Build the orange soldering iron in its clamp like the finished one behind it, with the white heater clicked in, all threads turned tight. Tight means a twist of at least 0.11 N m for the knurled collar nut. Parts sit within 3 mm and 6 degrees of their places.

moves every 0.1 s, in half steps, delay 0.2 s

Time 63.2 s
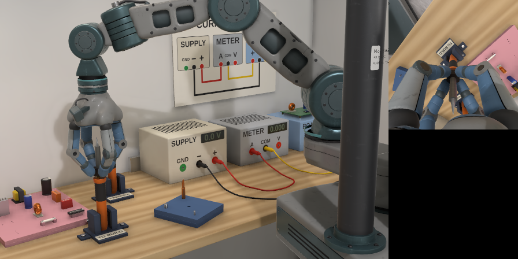C514 R453582513500600501458499591018t500481656i518500657m500518657r482500657e524501509

R502498499500606500500
R502498499500606500500
R501498498500606500500e502498499
R501498498499606502500
R501498498500606500500
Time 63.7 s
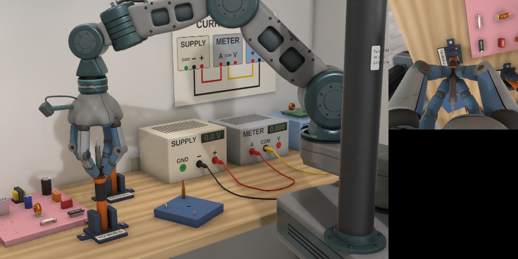C514 R453582513500600500551500586018t500481656i518500657m500518657r482500657e523500509

R501498498500604500500
R501498498500588500500
R501498498500566500500m499477486r524500486
R501498498500536500500
hold
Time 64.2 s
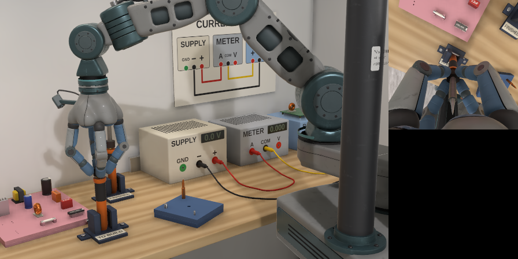C514 R453582513500600500598500521018t500481656i518500657m500518657r482500657e523499508

Rm499477486
Rt500513493m499477486
Rm499477486
Rt500507497i488500495m499488494r512500494
R501498498500498500500t500500501i499500500m500501500r499500500
R501498498500484500500t500498500i502500500m500502500r498500500
R500500500500462500500t500497500i503500500m500503500r496500500
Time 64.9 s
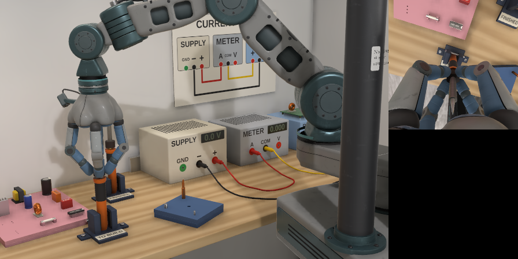C514 R453582513500600500599500516019t500480656i519500658m500518657r481500657e523498508

R500500500500438500500t500497499i502500499
R500500500500414500500e505510505
R502500501500400500500t500501500
R501500502500394500500t500501500
R500500500500394500500t500500501i502500500m500502500r499500500
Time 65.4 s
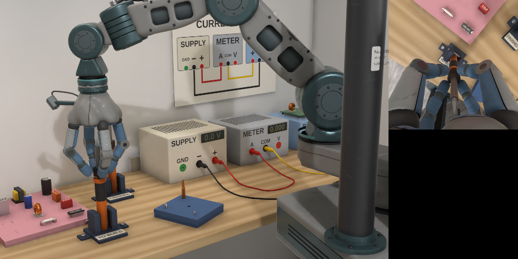C514 R453582512500600500578500563027t500476656i523500657m500522657r477500657e524500509

R500500500500394500500t500498501m500503500
R500500500500394500500r499500500
R500500500500394500500r499500500
R500500500500392500500
R500500500500392500500e505510505
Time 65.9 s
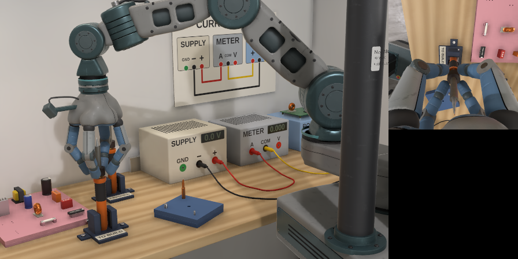C514 R453582512500600500493500600030t500476657i524500657m500524657r476500657e524500509

R502500501500394500500
R502500501501394498500t500499500
R500500500501394498500
R498500499500394500500
R500498500500394500500
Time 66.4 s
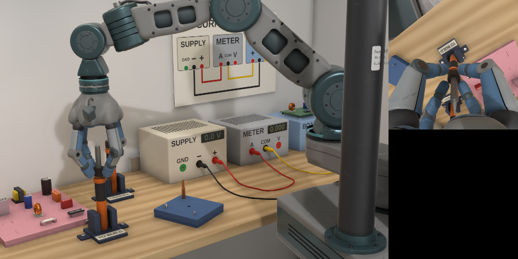C514 R454582513500600500414500550031t500475657i524500657m500525657r476500657e524502510

R502498501500394500500
R500500500500394500500
R500500500500394500500e503508503
R500500500500394500500
R502500501500394500500
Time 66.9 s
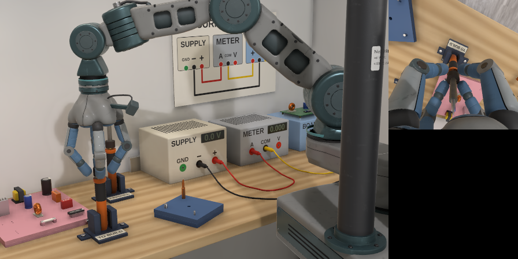C514 R453582513500600500409500458031t500475657i524500657m500525657r476500657e525503510

R500500500500392500500
R500500500500392500500
R500500500502394501500
R500500500502394501500
R500498500500394500500e501510502
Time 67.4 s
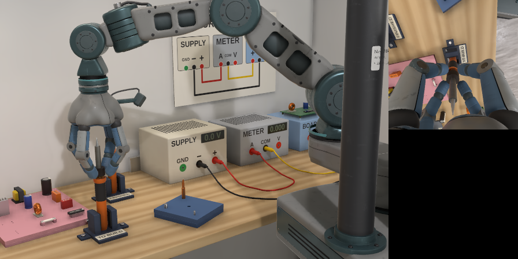C514 R453582513500600500484500401031t500475657i524500657m500525657r476500657e525504511

R500500500500394500500
R502500501500394500500
R501500498500394500500
R500500500500404500500
R499500502500422500500
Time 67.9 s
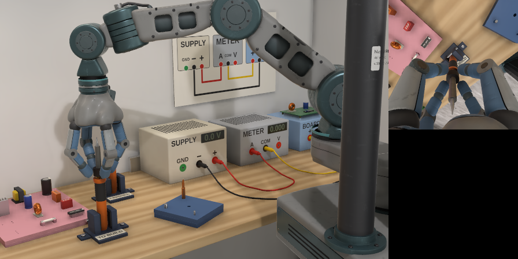C514 R453582512500600500572500431031t500475657i524500657m500525657r475500657e525506511

R500498500500450500500
R500500500500478500500
R500500500
hold
hold
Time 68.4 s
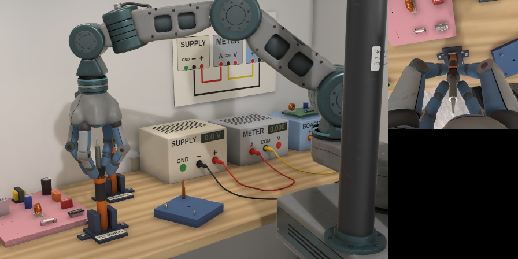C514 R453582512500600500596500473031t500475657i524500657m500525657r475500657e525506511

Rt500505500i495500500m500495500r504500500
R500500500500502500500
R500500500500504500500t500505500i495500500m500495500r504500500
R500500500500508500500t500505500i499500500m500495500r504500500
R502500501500526500500t500500499m500499500r504500500
R502500501500548500500t500502499i497500499m500498499r501500500
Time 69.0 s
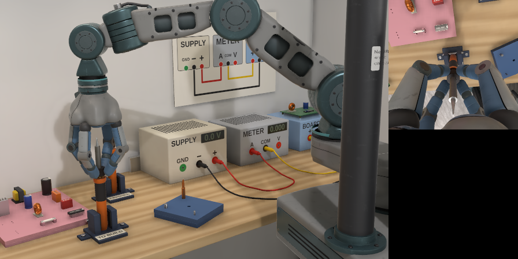C514 R453582513500600500596500471022t500479658i521500658m500520658r479500657e525506511

R502500501500578500500t500508496i488500494m500489494r509500495e502500501
R500500500500600500500t500514494i479500490m500481490r518500490
R500500500500608500500t500517491i475500486m500476486r523500486
R502498499500610500500i477500487m500477487r522500487
R502498499500612500500t500515492
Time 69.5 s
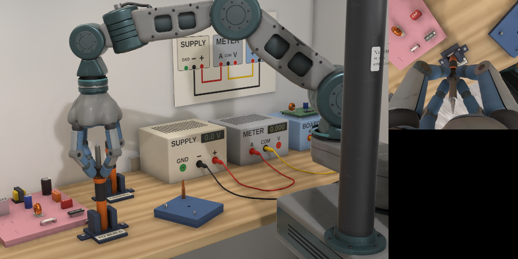C514 R453582513500600500560500420019t500481657i519500657m500518657r481500657e525505511

R502498499500612500500e498500499
R502498499500612500500
R502498499500612500500
R502498499500612500500
R502498499500610500500
